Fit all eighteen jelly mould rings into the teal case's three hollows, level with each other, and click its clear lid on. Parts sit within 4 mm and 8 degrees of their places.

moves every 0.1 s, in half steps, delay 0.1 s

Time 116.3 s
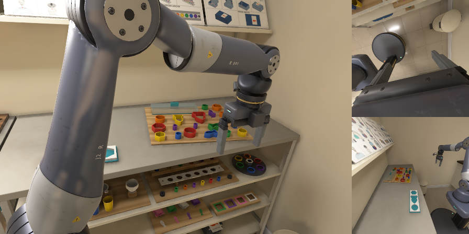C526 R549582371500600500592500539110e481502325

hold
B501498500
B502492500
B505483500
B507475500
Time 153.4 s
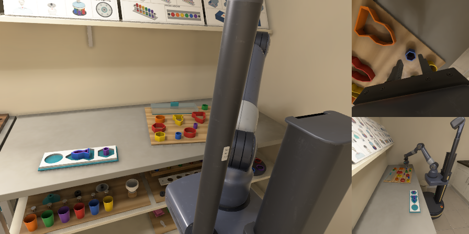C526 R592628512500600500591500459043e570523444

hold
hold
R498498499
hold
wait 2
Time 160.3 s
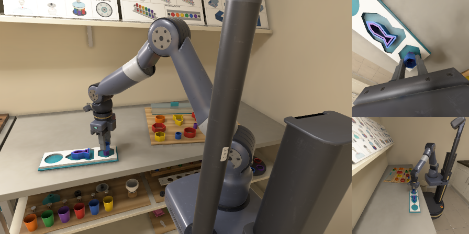C526 R439630435500600501522499597029e498516407

R503508500
R501508498
R501510498
R503510500
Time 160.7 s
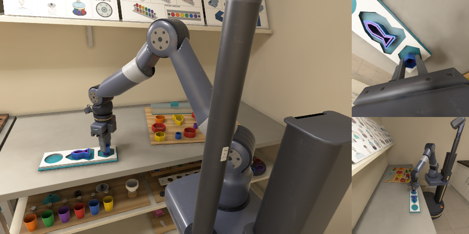C526 R439632435500600501522499597029e497517407

R503508500
R502508501
R502508501
R503508500
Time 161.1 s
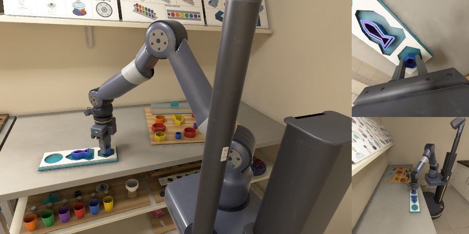C526 R439634435500600501522500597029e496518408

R501508498
hold
hold
R503498500
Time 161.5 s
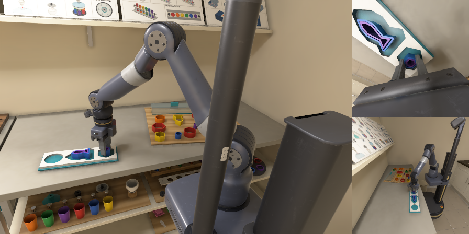C526 R439636435500600501522499597029e495519408

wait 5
R503498500500500500510
R503498500500500500509
hold
hold
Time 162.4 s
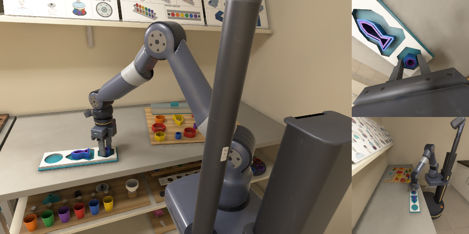C526 R439636435500600501522499597038e496519408

R500492500
R501476498
R506462502
R514456505500502500500
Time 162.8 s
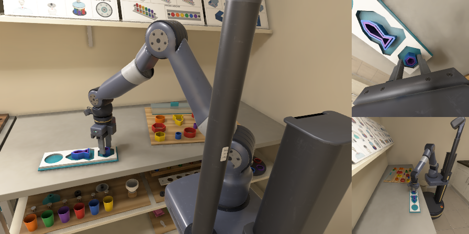C526 R439633435500600501522499597038e496518407

R531464516500508500500
R557480531500514500500
R583492545500518500540
R603498556500522500540
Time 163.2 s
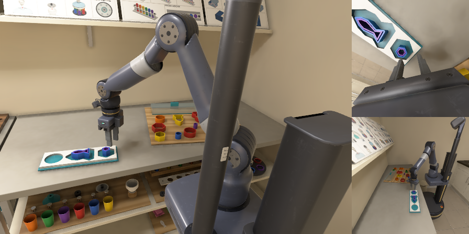C526 R448627440500600501529500596038e503513407

R615498560500526500540
R620498563500526500538
R620500563500526500500
R621500566501526498500
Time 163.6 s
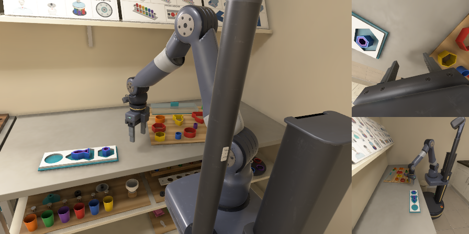C526 R472626453499600500547500588073e516508411

R619500565501526498500
R619498565501526498500
R622500564501528498500
R619500565501526498500
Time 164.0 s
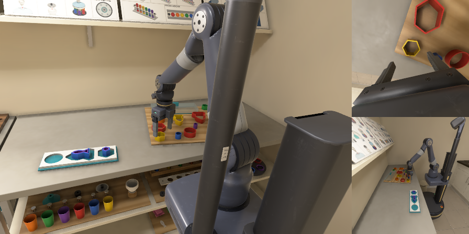C526 R498626467499600500563500577088e528506416

R619498565500526500500
R622498564500526500500
R619498565500526497500
R621500566500528497500
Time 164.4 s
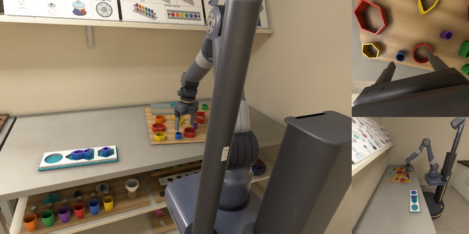C526 R524626480499600500577501563088e538506422

R621500566501528498500
R621500566501526498500
R611500562501524498500
R599502555501522498500
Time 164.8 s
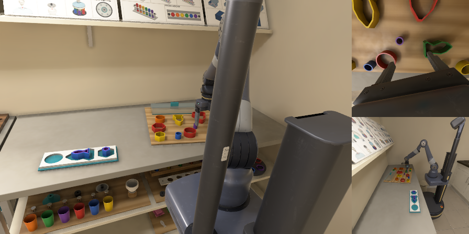C526 R549626495499600500589501546088e548510431

R579506542501518498500
R550512527501510498500
R525514514501504498500
R509512504
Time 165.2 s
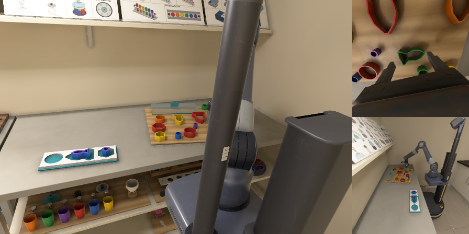C526 R564628503499600500593501536088e556515437

R502506501
hold
hold
hold
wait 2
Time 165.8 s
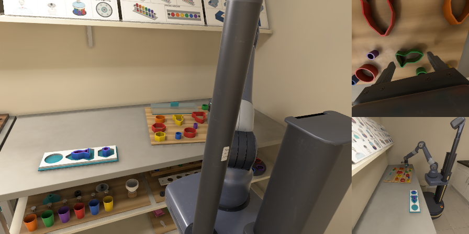C526 R564630503500600500593500536088e557516439

R498500496
hold
R498500499
hold
hold
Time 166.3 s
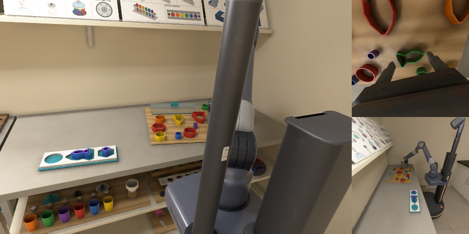C526 R564630503500600501593500536088e556516438

R503506500500502500500
R504516501498502499493
R502524501
R500524500
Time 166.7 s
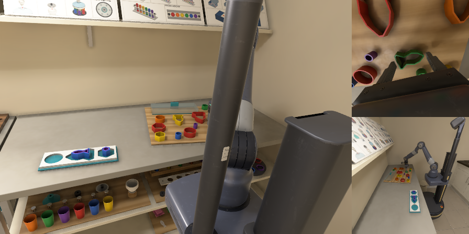C526 R565633503500600500594500535081e557517440

R501518498
R501510498502500501485
hold
hold
